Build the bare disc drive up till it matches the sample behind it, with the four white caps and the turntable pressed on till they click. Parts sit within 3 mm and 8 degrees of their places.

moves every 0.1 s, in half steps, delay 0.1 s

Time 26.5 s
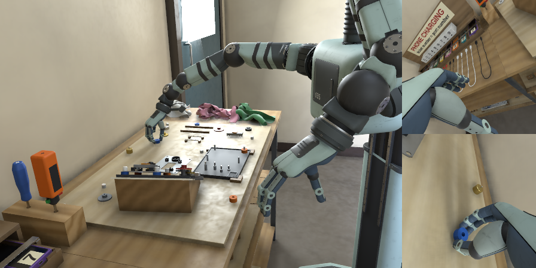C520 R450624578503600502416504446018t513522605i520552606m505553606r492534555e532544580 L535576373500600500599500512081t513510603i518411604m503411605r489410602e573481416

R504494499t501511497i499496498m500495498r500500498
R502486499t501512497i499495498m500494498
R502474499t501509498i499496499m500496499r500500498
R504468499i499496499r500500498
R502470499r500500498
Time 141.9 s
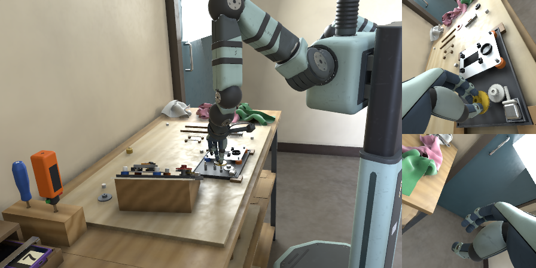C520 R625580662500600500426500568027t512519604i520560606m505559606r492534555e700547626 L510613499500600497520498402009t512472604i520448605m506454605r492465550e518500481

L501506496
L501510497500502500500
L498508501
L498506501500500500500
L500506500
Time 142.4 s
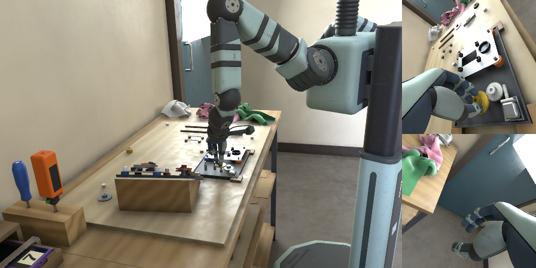C520 R625580662500600500426500568027t512519604i520560606m505559606r492534555e700547626 L509615499500600497520497402008t512471604i520448604m505453605r492465550e517502481

L501506497
L501508497
L501510497t500495499
Li500500501m500503498
Lt501493498i500501500m500503498r500500499
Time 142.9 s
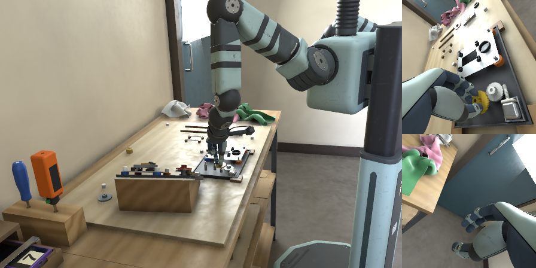C520 R625580662500600500426500568027t512519604i520560606m505559606r492534555e700547626 L509615499500600497520498402008t512472604i519449604m505454605r492465550e517502481

Lt501492497m500504498r500499498
hold
L503508495t501492498r500499498
L503504495
L505500496
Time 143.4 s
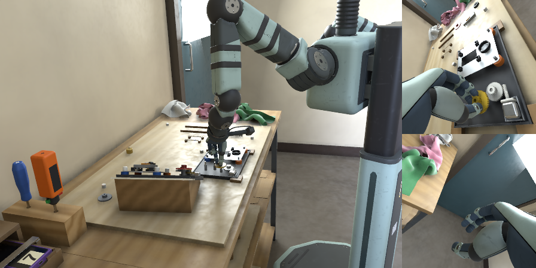C520 R625580662500600500426500568027t512519604i520560606m505559606r492534555e700547626 L509615499500600497520497402007t512471604i520449604m505454605r492464548e517502481

L505496496
hold
L500500500i500502500r500500499
L499504503
L500506500t499494498
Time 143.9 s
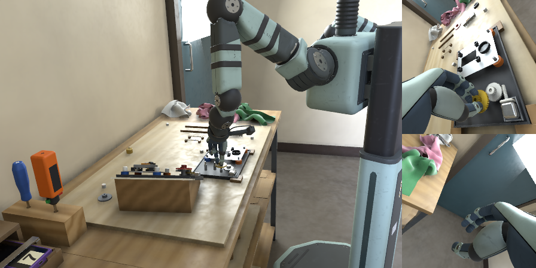C520 R625580662500600500426500568027t512519604i520560606m505559606r492534555e700547626 L509615499500600497520497402007t513471604i520449605m505454605r492464547e517502481

L499508498
L499508498
L502504499
hold
L502500499
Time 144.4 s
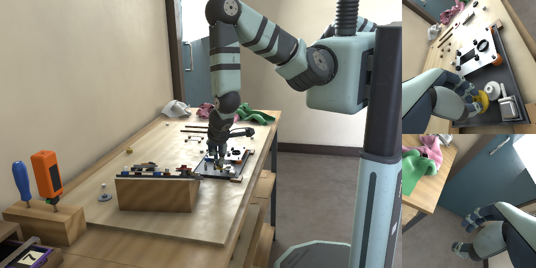C520 R625580662500600500426500568027t512519604i520560606m505559606r492534555e700547626 L509617499500600497520497402007t513471604i520449605m505454605r492464547e516503480

hold
hold
L501504497
L501506497
hold
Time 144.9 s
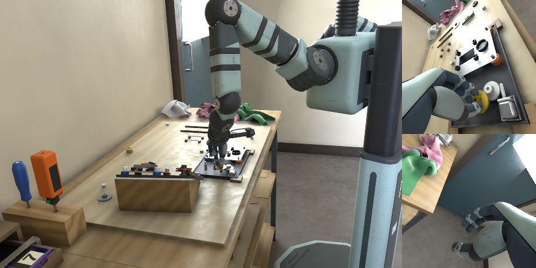C520 R625580662500600500426500568027t512519604i520560606m505559606r492534555e700547626 L510618499500600497520497402007t513471604i520449605m505454605r492464547e515504480

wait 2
Lt499497499m500502499
Lt500501500i500501500m500501500
Li500499500m500499500
hold
Lt500501500i500498500m500498500
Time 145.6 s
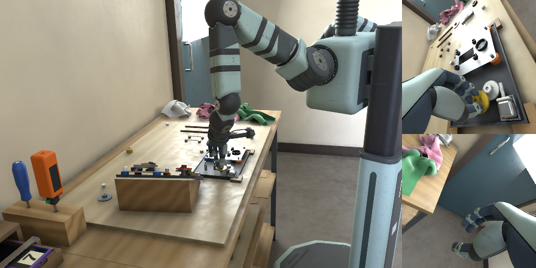C520 R625580662500600500426500568027t512519604i520560606m505559606r492534555e700547626 L510618499500600497520497402009t513473604i520449605m505454605r492464547e515504480

Li500498500m500498500
Lt500504500i500496500m500495500
Li500497500m500494500
Lt500502500i500499500m500494501
Li500501500m500495501
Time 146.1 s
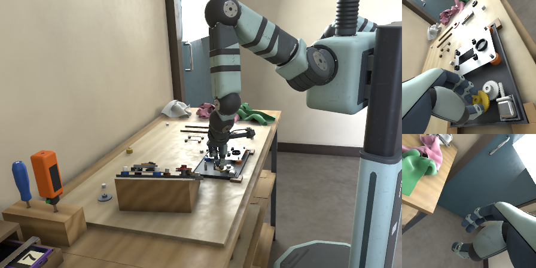C520 R625580662500600500426500568027t512519604i520560606m505559606r492534555e700547626 L510617499500600497520497402016t513476604i520445605m505450604r492464547e516504480

L498490501
L498472501
L483464512500494500500
L455466531500482500500t500501500i500499500m500498500r500501504
L429478546500474500500r500501505
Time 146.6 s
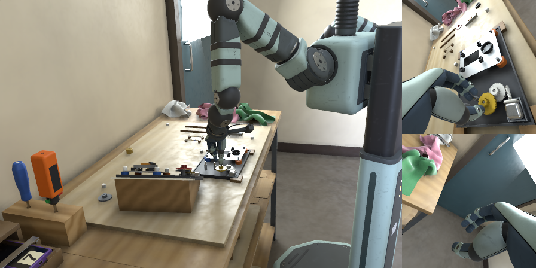C520 R625580662500600500426500568027t512519604i520560606m505559606r492534555e700547626 L506612501500600497523497403017t513476604i520446605m505446605r492464547e519499484

L416490554499470498500r500500506
L413498557499468498500r500501505
L412500559500468500500r500501504
L414500559501468502500i500499500
L412500559499468503500
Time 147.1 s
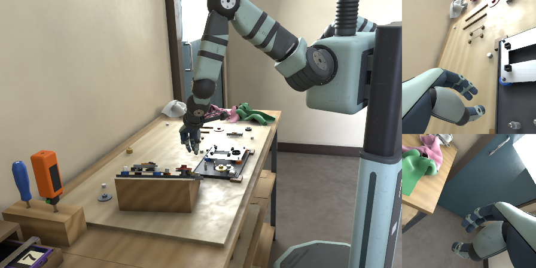C520 R625580662500600500426500568027t512519604i520560606m505559606r492534555e700547626 L483610517502600497550497413019t513477604i520445605m505444605r492466555e517499495

L411502558498468501500
L411502558500468500500
L413502557500468500500
L413504557500468500500
L412506559500468500500
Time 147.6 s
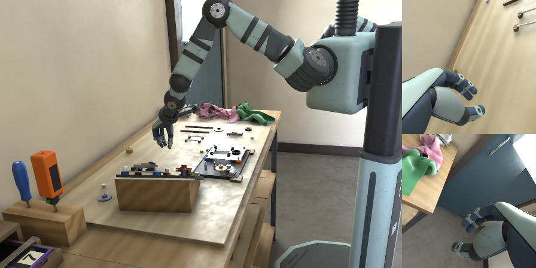C520 R625580662500600500426500568027t512519604i520560606m505559606r492534555e700547626 L459610533503600497573496432020t513477604i520444605m505444605r492466555e513506509

L411508558501468502500
L413508557501468502500
L413508555500468500500
L422508550498472501500
L436506541499478503500
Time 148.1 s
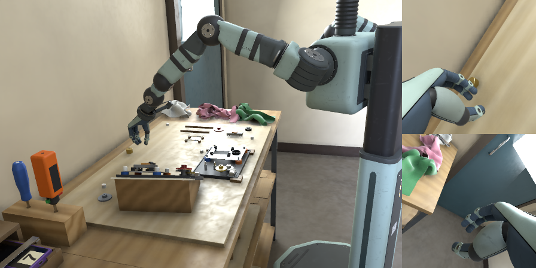C520 R625580662500600500426500568027t512519604i520560606m505559606r492534555e700547626 L435612549504600498590496456020t513477604i520444605m505444605r492466555e508523520

L453506530501482502500
L469512516501488502500
L485512507
L496506501
L500500500500500500500
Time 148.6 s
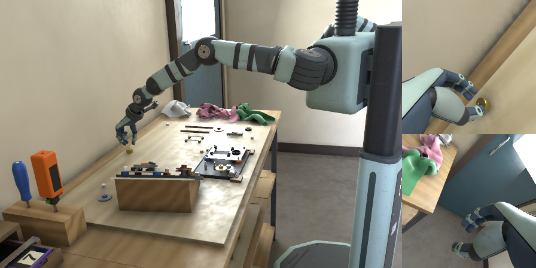C520 R625580662500600500426500568027t512519604i520560606m505559606r492534555e700547626 L426615556503600499594496467020t513477604i520444605m505444605r492466555e506533524

hold
hold
L499508490t500505500i500496500m500496500
L497516484501498502500t500508500i500492500m500492500
L496514489
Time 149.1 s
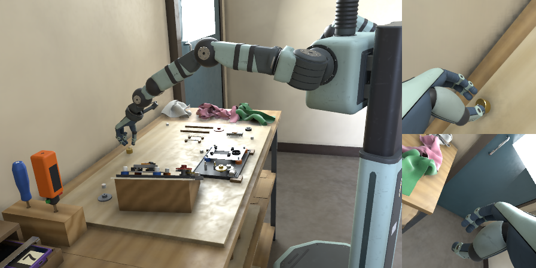C520 R625580662500600500426500568027t512519604i520560606m505559606r492534555e700547626 L425616555504600498594496467024t513479604i520443605m505443605r492466555e506535523

L499506496
L501508497
L501516497
L501516497
L501512497
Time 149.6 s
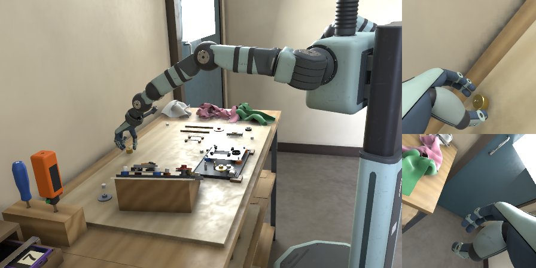C520 R625580662500600500426500568027t512519604i520560606m505559606r492534555e700547626 L425620554503600499595497468036t513484604i520436605m505436605r492466555e505538523

hold
hold
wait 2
Lt500498500m500501500
Lt500495500i500504500m500504500
hold
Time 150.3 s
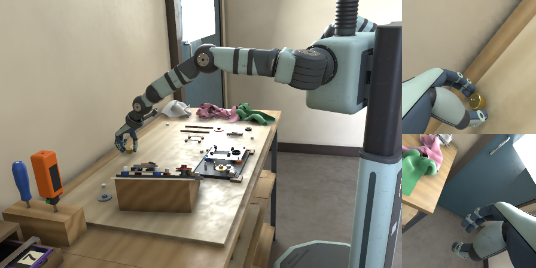C520 R625580662500600500426500568027t512519604i520560606m505559606r492534555e700547626 L425621554503600499595497468035t513484604i520436605m505437605r492466555e505538523

Lt500496500m500504500
Lt500496500i500504500m500504500
Lm500504500
Lt500496500i500503500m500504500
Lt500496500i500503500m500504500
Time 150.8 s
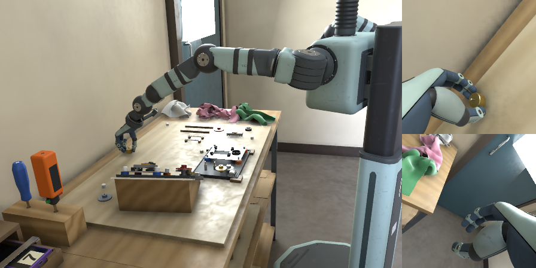C520 R625580662500600500426500568027t512519604i520560606m505559606r492534555e700547626 L425621554503600499595497468023t513478604i520443605m505443605r492466555e505538523

Li500503500m500504500
Lt500501500i500499500m500502500
Lt500495499i499501500m500502499
Lt501488497i499504499m500504498r500500498
L504496499t501486496i499505499m500505498
L506484500500502500500t500490497i500504499m500504498r500500497
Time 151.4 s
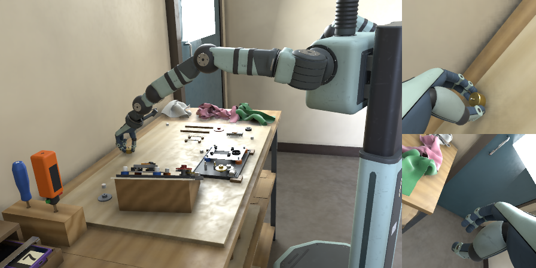C520 R625580662500600500426500568027t512519604i520560606m505559606r492534555e700547626 L425621554503600499595497468018t513475604i520444605m505446605r492466554e505538523

L514470504t500490497i500506499m500505498
L540470513502506499500r500500498
L566474523502512499500r500500498
L582476528500514500500
L589478530500514500500r500500498
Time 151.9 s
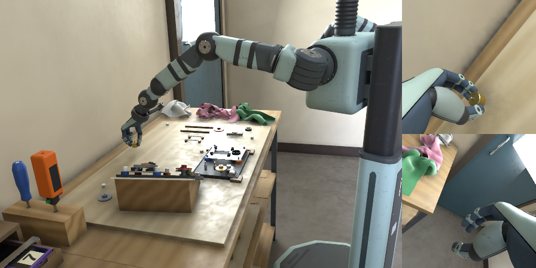C520 R625580662500600500426500568027t512519604i520560606m505559606r492534555e700547626 L435615558503600499592497462018t513475604i520444605m505446605r492466551e510523526

L592480532499516498500
L592482532499516498500r500500498
L593484534500516500500
L594488533500516500500
L592494532499514498500r500499499
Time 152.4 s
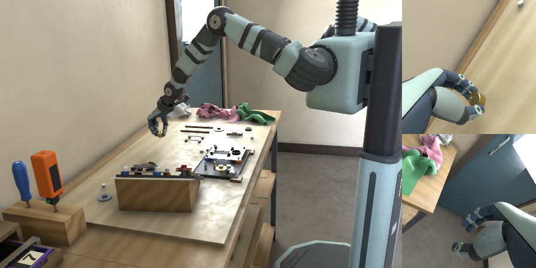C520 R625580662500600500426500568027t512519604i520560606m505559606r492534555e700547626 L460610567502600498586497449018t513475604i520444605m505446605r492466549e521508531

L587498529499514498500
L573500525502512499500
L554502517502510499500
L539504511499508498500t501490497r500499499
L528502508
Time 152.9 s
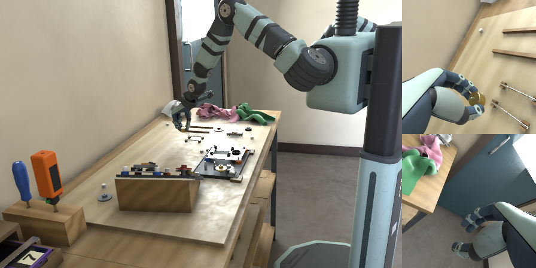C520 R625580662500600500426500568027t512519604i520560606m505559606r492534555e700547626 L479611574502600498579497439018t513475604i520444605m505446605r492465548e527504535

hold
L504498499
hold
hold
hold
B497505498
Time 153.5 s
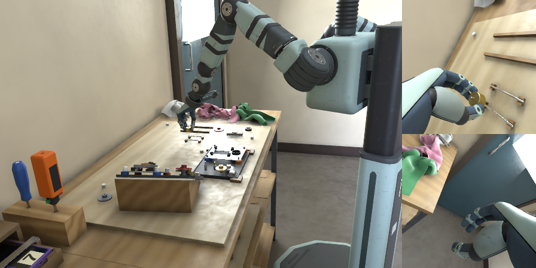C520 R625580662500600500426500568027t512519604i520560606m505559606r492534555e700547626 L482611575503600497579496439018t513475604i520444605m505446605r492464547e528503536

B493513495
B487522492
L499498490 B482530490
B478538487
Lt502491497 B474546484
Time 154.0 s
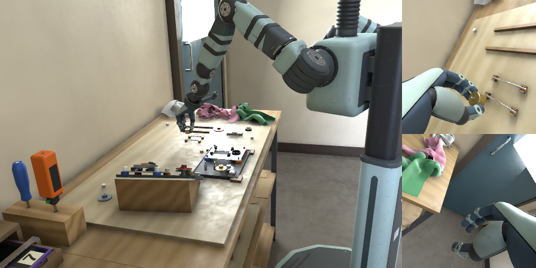C520 R626580650500600500428500570027t512519604i520560606m505559606r492534555e700547609 L480611567503600497577496437018t513475604i520444605m505446605r492464547e525503524

B471551482
B469555481
B468558480
B467560480
B467559480
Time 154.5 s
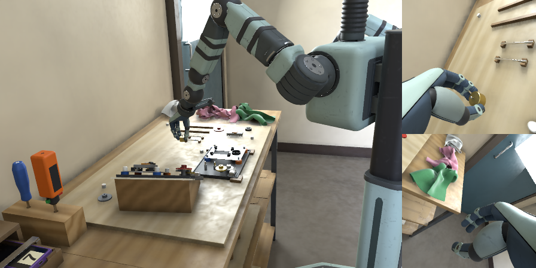C520 R626580617500600500433500575027t512519604i520560606m505559606r492534555e697547570 L475611545503600497573496431018t514475604i520444605m505446605r492464547e517503498

B467557480
B469554481
B472550482
B475544485
B479537487
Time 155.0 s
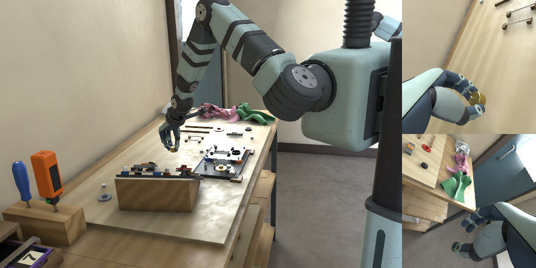C520 R624580584500600500439500579027t512519604i520560606m505559606r492534555e692547533 L469611522502600497567496426018t514475604i520444605m505446605r492464547e507503474

B484528490
B488520493
B493512496
hold
Lt500491498i498506498m500504499
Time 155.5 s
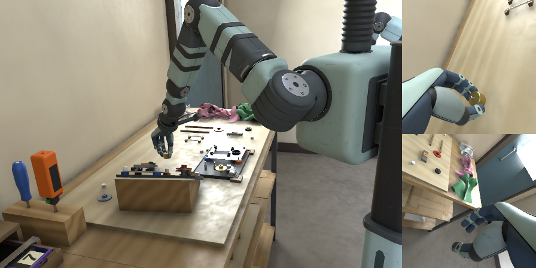C520 R622580570500600500441500581027t512519604i520560606m505559606r492534555e690547521 L465611513502600497565496424018t514475604i520444605m505446605r492464547e503503466

hold
hold
hold
hold
hold
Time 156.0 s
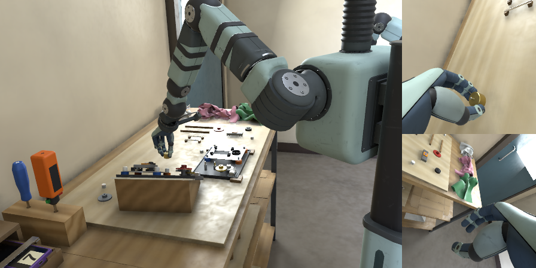C520 R623580571500600500441500581027t512519604i520560606m505559606r492534555e690547521 L466611514502600497565496424018t514476604i519444605m505447605r492464547e503503466

hold
L517494501500504500500
L539490504500506500500
L566484509500510500500
L586480513502514499500
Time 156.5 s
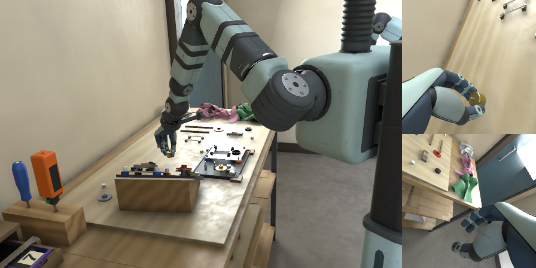C520 R623580571500600500441500581027t512519604i520560606m505559606r492534555e690547521 L471610515502600497563496422018t514476604i519444605m505447605r492464547e508500467

L597482515502516499500
L602488516500518500500
L604494517500518500500
L604502517502518499500e535496510
L604508515502518499500t499490498i500505499e513504508
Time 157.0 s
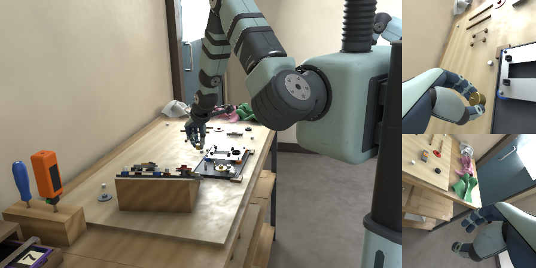C520 R623580571500600500441500581027t512519604i520560606m505559606r492534555e690547521 L498607520501600497550497413018t514476604i519444605m505447605r492464547e522496470

L599512515499516498500e511510513
L584512513499514498500e505514515
L566510510502512499500e502514514
L546510506502508499500e495516512
L530512503500506500500e487518511
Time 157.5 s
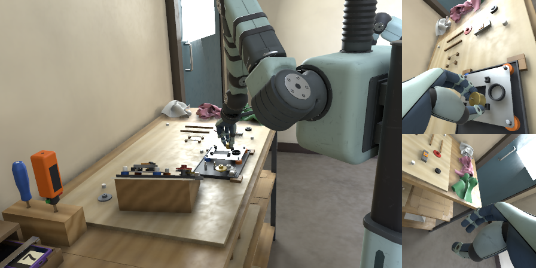C520 R623580571500600500441500581027t512519604i520560606m505559606r492534555e690547521 L521610524501600498538497407018t513475605i520444605m505446605r492464547e523499473

L515506500e487512506
L504502499
hold
hold
L500502500
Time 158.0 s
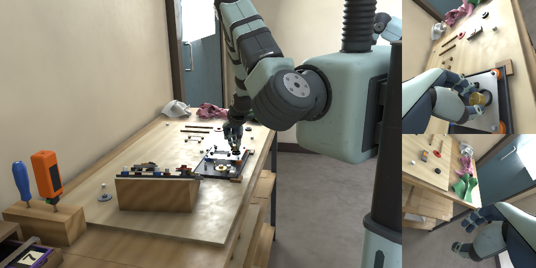C520 R623580571500600500441500581027t512519604i520560606m505559606r492534555e690547521 L524612525501600497536497407018t513475605i520444605m505446605r492464547e521500474

L501508504
L502510506
L502510506
L499508504
L497508503t501490497i499506498
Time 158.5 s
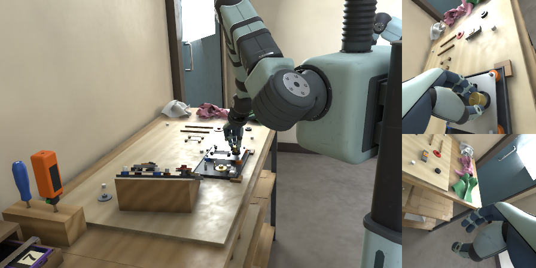C520 R623580571500600500441500581027t512519604i520560606m505559606r492534555e690547521 L524614526501600497536497407018t513475605i520444605m505446605r492464547e521503476

L497508499
L499506496
hold
hold
Lt501493498i500504499m500503499
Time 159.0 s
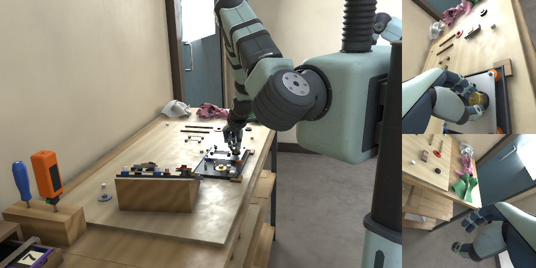C520 R623580571500600500441500581027t512519604i520560606m505559606r492534555e690547521 L524616527501600497536497407018t513475604i520444605m505446605r492464547e521504476

Lt500498500i500501500m500501500
Lt500501500i500499500m500499500
hold
Li500499500m500498500
Lt500501500i500499500
Lt500503500i500497500m500496500
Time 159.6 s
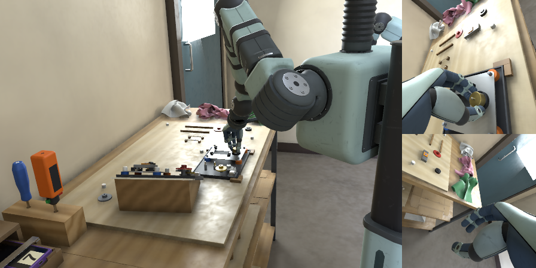C520 R623580571500600500441500581027t512519604i520560606m505559606r492534555e690547521 L524616527501600497536497407021t513477605i520443605m505445605r492464547e521504476

Lt500506500i500494500m500492500r500501502
Lm500491500r500502505
Li500497500r500502506
L499496498m500499500r500501505
L499482498r500500504
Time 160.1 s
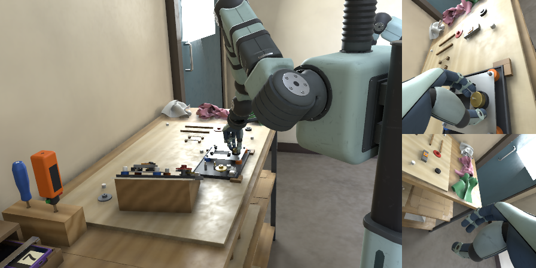C520 R623580571500600500441500581027t512519604i520560606m505559606r492534555e690547521 L524616527501600497536497407033t513483605i520438605m505436605r492466552e521504476

L496468501i500500501
L476466512i500501500m500501500
L453474525503500501500r500500501
L432492538
L423508548
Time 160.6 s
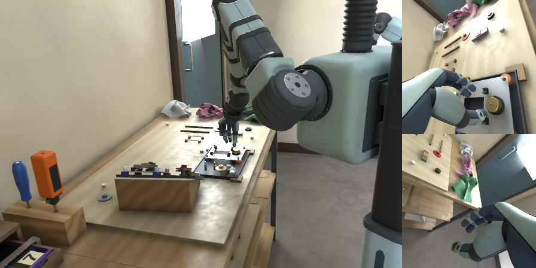C520 R623580571500600500441500581027t512519604i520560606m505559606r492534555e690547521 L517609531501600498536498407033t513483605i520438605m505438605r492466555e516502473

L421518548503500501500
L424520545
L438520535503500501500
L452520526
L468516517
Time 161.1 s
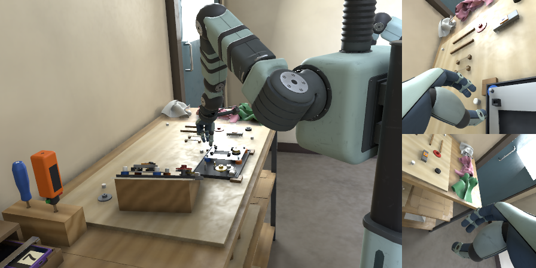C520 R623580571500600500441500581027t512519604i520560606m505559606r492534555e690547521 L498614543500600499536499407032t513483605i520438605m505438605r492466555e508512476

L478512511503498501500
L489506506
L497502499502500499500
hold
hold
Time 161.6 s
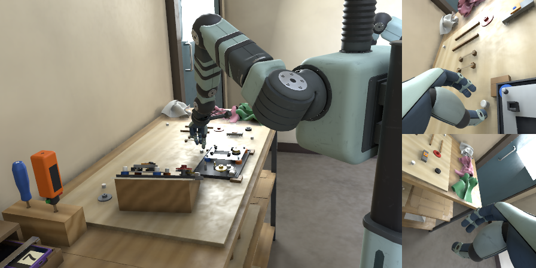C520 R623580571500600500441500581027t512519604i520560606m505559606r492534555e690547521 L494616545500600500537500407032t513483605i520438605m505438605r492466555e507515476

L499508498t500498500i500501500m500501500
L499518496t500495500i500504500m500504500
L499524496
L499522498t500499499i500499500m500500501
L501518497t500494499i500502500m500502500r500500499
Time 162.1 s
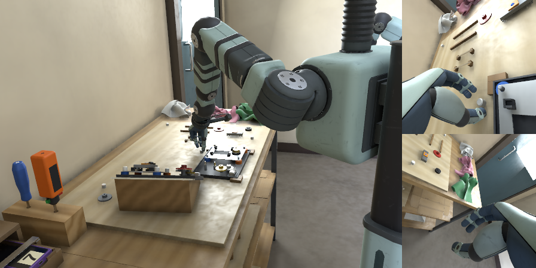C520 R623580571500600500441500581027t512519604i520560606m505559606r492534555e690547521 L494621545500600500537500407025t513479605i520442605m505441605r492466555e506518478

L501512496t500499500i500501500m500501500r500501500
L501506496t500498500i500501500r499500500
L499502498t501493499i499504500m500505499r500500499
Lt500502500i500501500m500501500r500499500
Lr500500501
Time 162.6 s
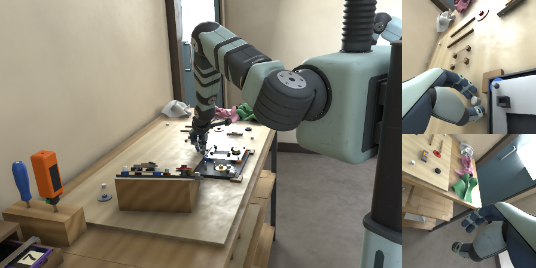C520 R623580571500600500441500581027t512519604i520560606m505559606r492534555e690547521 L494623545500600501537501407019t513474604i520443605m505444605r491466555e506519478

Lt499502501i500501500m500500501r500500501
L501500496t500497500i500504500m500504500
L501498496t500496500
Lt500495500i500505500m500505500
Li500505500m500505500
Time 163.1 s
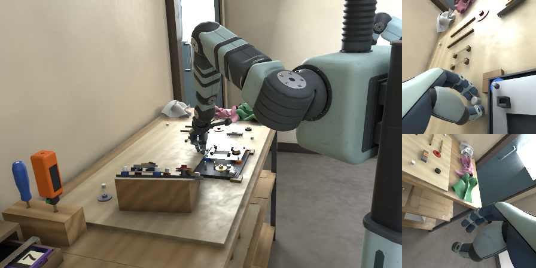C520 R623580571500600500441500581027t512519604i520560606m505559606r492534555e690547521 L494623545500600500537500407015t513474604i520446605m505447605r492466556e506519478

Lt500496500m500504500
Lt500496500i500505500m500505500
Lt500496500i500505500m500505500
Lt499500500i500505500m500505500
Lt500496499i500501499m500501499
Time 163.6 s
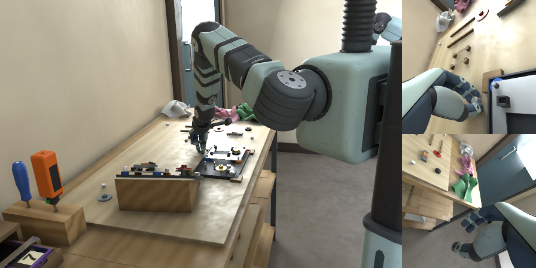C520 R623580571500600500441500581027t512519604i520560606m505559606r492534555e690547521 L494623545500600500537500407007t513472605i520452606m506452606r492466556e506519478

Lt501491497i499502498m500502498r500500498
Lt501488496m499502498
L499498498i499503499r500500497
L499492498t501492498i499505499m499504499
L499484498m500505498r500500498
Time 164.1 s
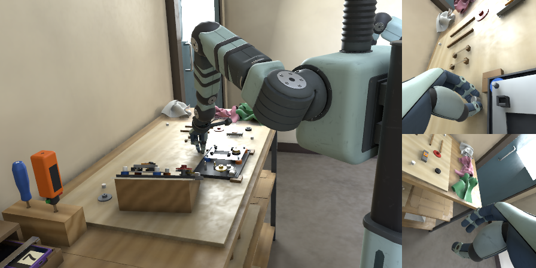C520 R623580571500600500441500581027t512519604i520560606m505559606r492534555e690547521 L494623545500600500537500407005t513469604i520451605m505452605r492466553e506519478

L499476498r500500498
L499472498
L499472498r500500498
L499476496
Lt501491497m500503498r500500498
